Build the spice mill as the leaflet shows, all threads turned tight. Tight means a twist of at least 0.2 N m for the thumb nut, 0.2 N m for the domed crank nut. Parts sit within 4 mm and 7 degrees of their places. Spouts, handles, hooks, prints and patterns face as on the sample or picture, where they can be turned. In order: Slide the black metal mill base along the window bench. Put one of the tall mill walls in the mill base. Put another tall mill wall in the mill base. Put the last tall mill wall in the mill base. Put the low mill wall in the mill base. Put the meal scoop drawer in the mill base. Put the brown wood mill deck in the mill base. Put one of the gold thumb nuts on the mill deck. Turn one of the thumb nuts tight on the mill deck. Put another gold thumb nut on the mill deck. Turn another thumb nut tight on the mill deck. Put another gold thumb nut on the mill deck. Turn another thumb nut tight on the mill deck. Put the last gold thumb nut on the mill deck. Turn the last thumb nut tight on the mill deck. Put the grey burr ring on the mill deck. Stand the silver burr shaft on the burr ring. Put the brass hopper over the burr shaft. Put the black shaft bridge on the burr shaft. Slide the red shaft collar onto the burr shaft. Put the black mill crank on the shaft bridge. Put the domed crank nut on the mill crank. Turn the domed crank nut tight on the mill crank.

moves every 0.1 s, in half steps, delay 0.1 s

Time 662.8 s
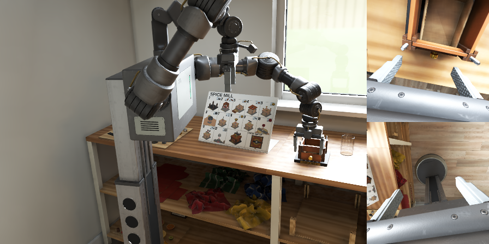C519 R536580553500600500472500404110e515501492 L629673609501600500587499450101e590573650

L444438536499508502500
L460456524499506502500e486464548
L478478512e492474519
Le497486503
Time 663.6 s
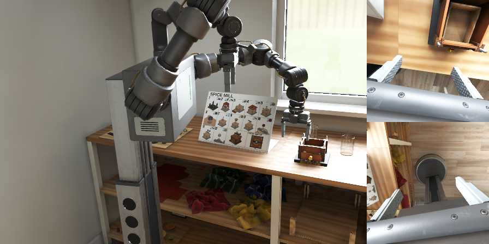C519 R536580554500600500472500404110e515502492 L619661615500600500584500446101e587564660

hold
L499498502
hold
hold
hold
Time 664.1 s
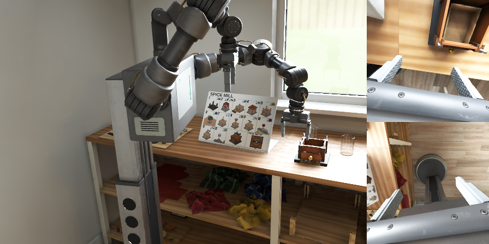C519 R536580554500600500472500404110e515502492 L619661615500600500584500446101e587564660

hold
B495500504
B485500512
B473500521
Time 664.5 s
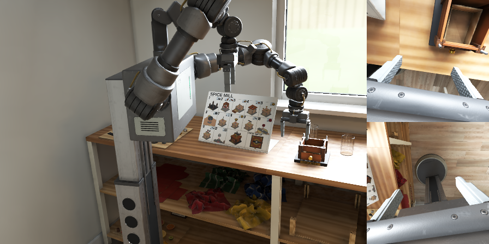C519 R534580555499600500474500403110e514502494 L616661619499600500585500448101e584564663

L490496505 B463499529
B455499536
B447498541
R498500499 L498498499 B440498546
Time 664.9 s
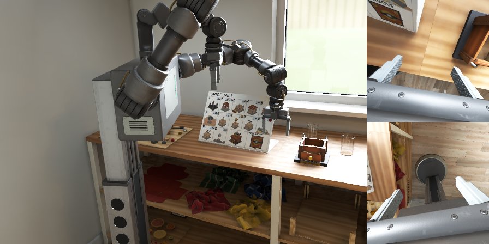C519 R518580567500600500484500401110e504502504 L593661638500600500590500456101e556564679

B436497550
B433497552
R496498501 L498498501 B431497554
B433497553
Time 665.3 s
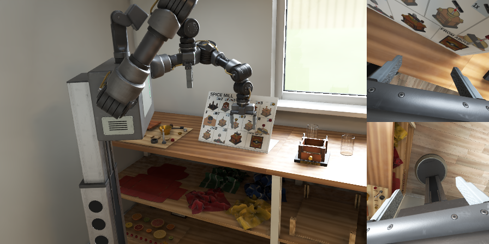C519 R491580582500600500499500400110e488502517 L555661664500600500595500470101e512564699

B436497551
B439497547
B446498542
B454498536
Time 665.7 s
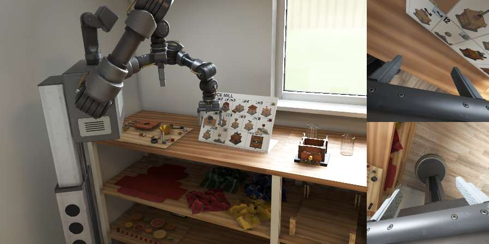C519 R465579592500600500513500401110e471502527 L516661682501600500599499484101e469564710

B462498529
L505502497 B472499521
B483499512
R509502496 L507502496 B493499504
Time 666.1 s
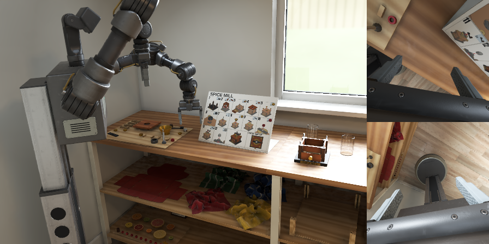C519 R451579595500600500520500402110e462502531 L496660688501600500600499491101e448564713

hold
hold
hold
hold
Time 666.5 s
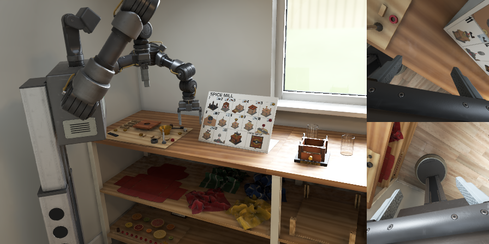C519 R453580594499600500520500402110e462502531 L498661688500600500600500491101e448564713

hold
hold
hold
hold
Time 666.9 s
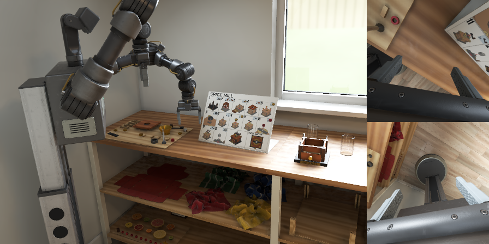C519 R452580595500600500520500402110e462502531 L497661688500600500600500491101e448564713

R500500500
hold
L496500507500500500460
L489504530500504500460
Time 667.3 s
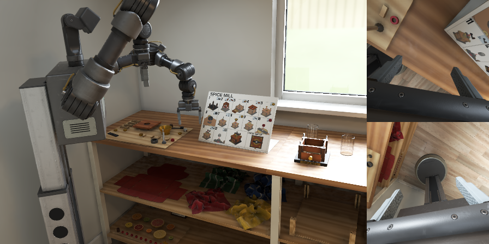C519 R452580595500600500520500402110e462502531 L496661689500600500600500491094e447564713

L480508561500508500460
R502500501 L467514592500512500473
L457516612500514500500
L446518620500516500500
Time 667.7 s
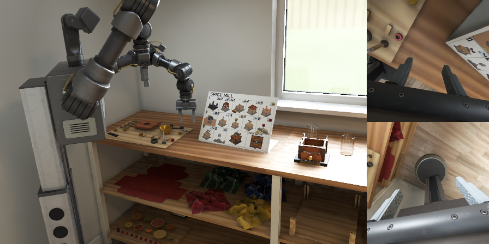C519 R452580595500600500520500402110e462502531 L491663704500600500599500484060e439566722

L440516618501516498500
L434516612500516500500
L428516610500516500500e421518550
L422518608500516500500e418528547
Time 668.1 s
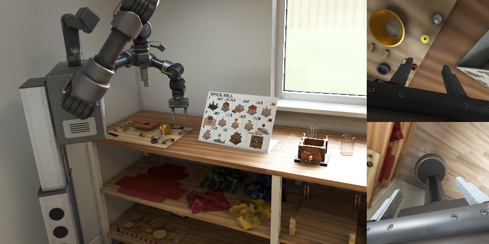C519 R452580595500600500520500402110e462502531 L479666727500600499596500473060e425568732

L418518603500516500500e414526544
L411518599502516501500
L408518594502516501500e415518533
L403516588500516500500e412520530
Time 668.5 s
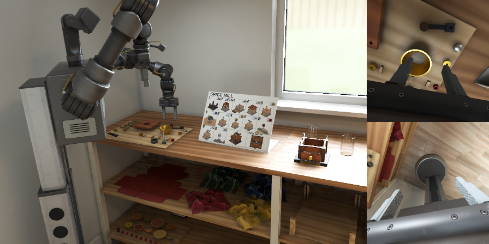C519 R452580595500600500520500402110e462502531 L462670747500600500593500463060e408573740

L399516583500514500500
L396516576500514500500
L404516565502514499500
L423512550500512500500
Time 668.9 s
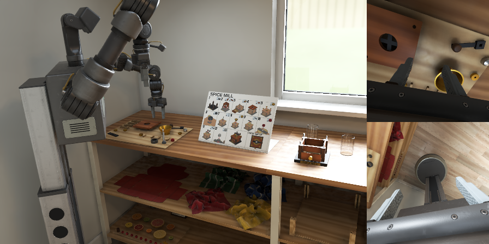C519 R452580595500600500520500402110e462502531 L443673762500600499589499454060e391576744

L444508534500508500500
L472502517
L490500505
hold
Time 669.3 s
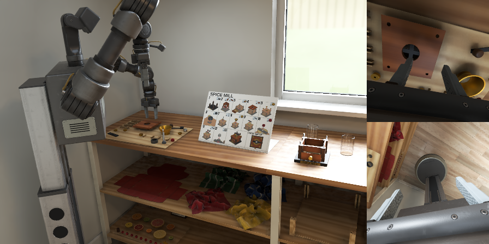C519 R452580595500600500520500402110e462502531 L435674767501600499587499451060e386576745

hold
hold
hold
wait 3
L501530498
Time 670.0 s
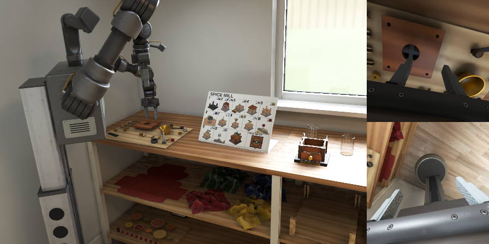C519 R452580595500600500520500402110e462502531 L435674767500600499587499451060e386576745

L500558500
L499568502
L501554502
L500530500
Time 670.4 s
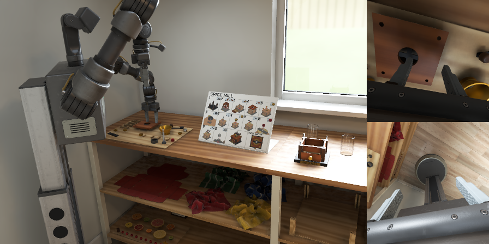C519 R452580595500600500520500402110e462502531 L436684767500600499587500451060e390580744

L499512498
hold
hold
hold
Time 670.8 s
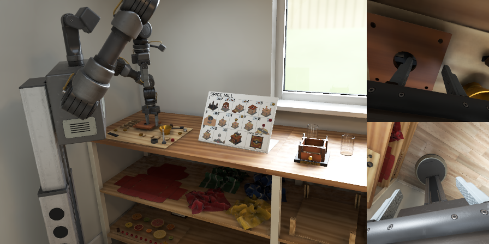C519 R452580595500600500520500402110e462502531 L436687767500600499587499451060e391581744

L500500500500500500460
L500498500502500501460
L500498500502500501460
L500498500500500500460
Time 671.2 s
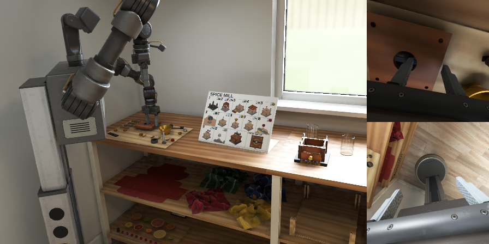C519 R452580595500600500520500402110e462502531 L436687767500600500587500451046e391581744

L500500500500500500490
L500500500500500500490
L501500498500500500490
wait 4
L500468500
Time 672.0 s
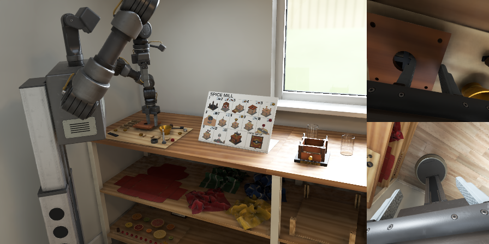C519 R452580595500600500520500402110e462502531 L436687767500600500587500451045e391581744

L506436493
L530414469500494500500
L553414441499486502500
L572420419499482502500
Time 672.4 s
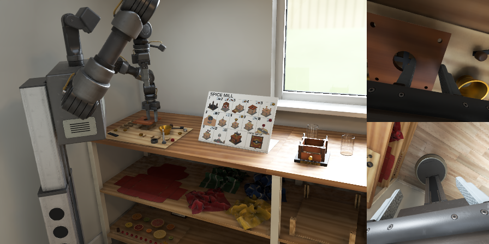C519 R452580595500600500520500402110e462502531 L439675764501600500588499453045e388576745

L580430407500480500500
L575436399500478500500
L570436396500478500500
L563434391499478502500e565458484
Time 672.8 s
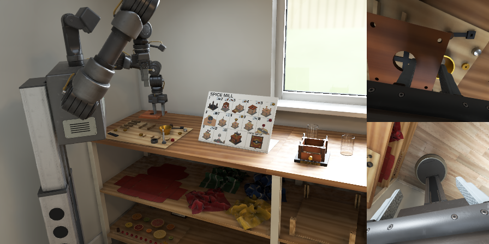C519 R452580595500600500520500402110e462502531 L453662745501600500594500466045e397572743

L558434388499478502500e569444479
L552432386500476500500e566436474
L546432384498476499500e563434469
L536432385498478501500e560436466
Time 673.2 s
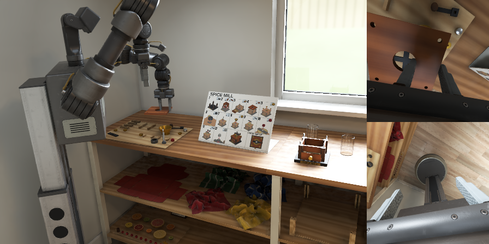C519 R452580595500600500520500402110e462502531 L465647721501600501599499483045e410560738

L527436393498480501500e557432461
L520448412500482500500e546444465
L513462435500486500500e533460472
L506480464
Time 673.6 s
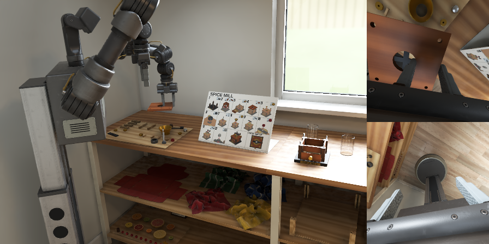C519 R452580595500600500520500402110e462502531 L469637704501600501600500495045e419550732

L502492486
hold
hold
hold
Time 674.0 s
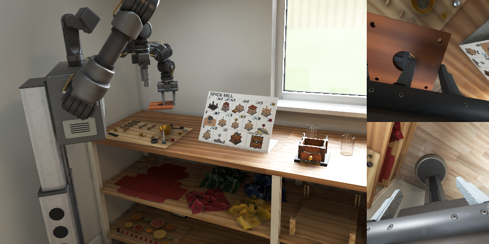C519 R452580595500600500520500402110e462502531 L470636701500600500600500496045e419549731

B502500498
B509500491
B519500483
B530500478
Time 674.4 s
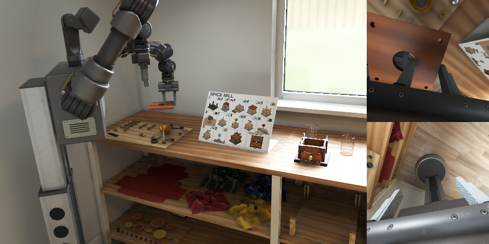C519 R453579593500600500517500401110e463502527 L475635699501600500600499493045e430549729

B540500475
R511504499 B548500467
L506502500499500502500 B555499458
B561499451
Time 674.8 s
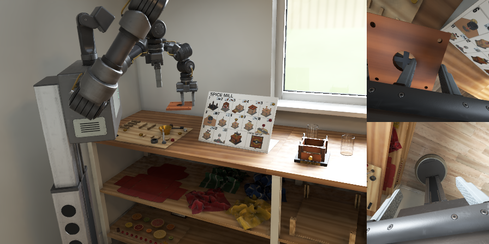C519 R473580586500600500506500400110e476502520 L506636689501600500598499482045e467549724

B564499447
B567498442
L501498496 B568498438
R501500496 L501498496 B567498439
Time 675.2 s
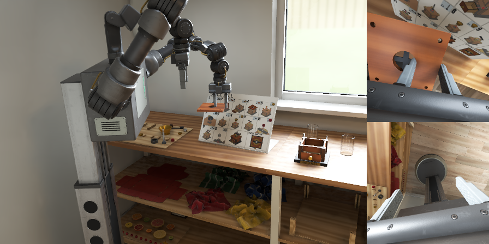C519 R500580572500600500488500401110e492502506 L551636667500600500594500465045e519549708

B564498440
B560498442
B556498447
B549499453
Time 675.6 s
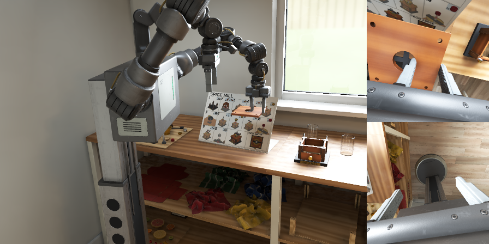C519 R524580553500600500472500404110e503502490 L590636638500600500586500450045e564549685

B540499460
L495498503 B531500469
B522500479
R490496505 B511500488
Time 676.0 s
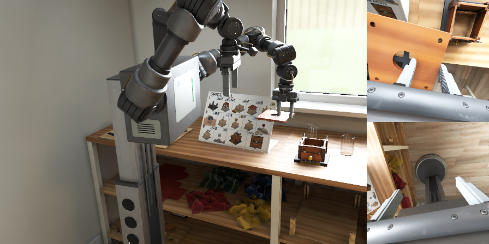C519 R536580539499600500462500408110e508502481 L611636617500600500581500441045e587549670

L494496507
hold
hold
R500500500
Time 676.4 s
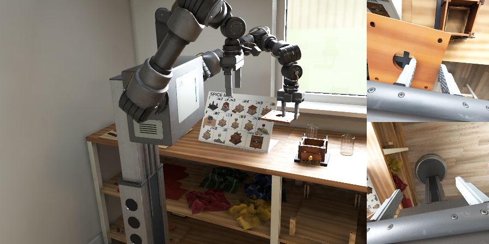C519 R536579539500600500460500408110e508502480 L612636616500600500580500440045e588549669

hold
hold
hold
hold
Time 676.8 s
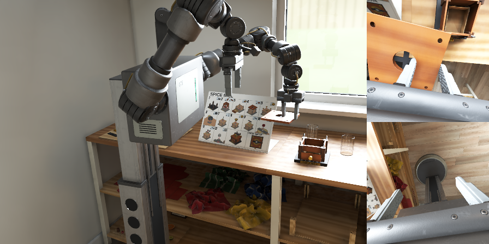C519 R537580538500600500460500408110e508502480 L612636615500600500580500440045e588549669

hold
hold
L504502499
L520520504500496500500
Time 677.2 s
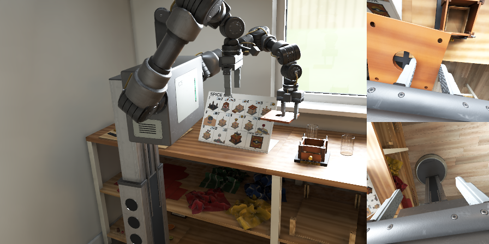C519 R536580538500600500460500408110e508502480 L612636616500600500580500440045e588549669

L538542511500492500500
L559566519500488500500
L575580522500486500500
L580588526501484498500
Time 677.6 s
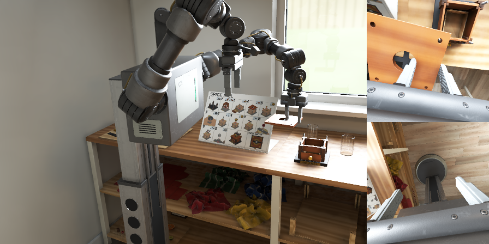C519 R536580538500600500460500408110e508502480 L620645618500600500583500444045e591556666

L574584524501486498500
L556566521501490498500
L538548513501492498500
L519526508
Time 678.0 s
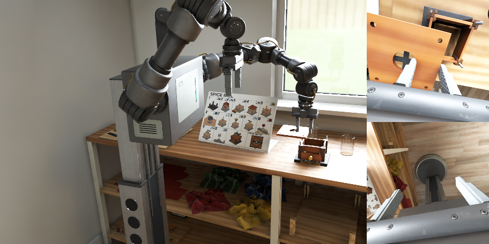C519 R537580538500600500460500408110e508502480 L634660622500600500587500452045e595565661

hold
hold
hold
L501498498
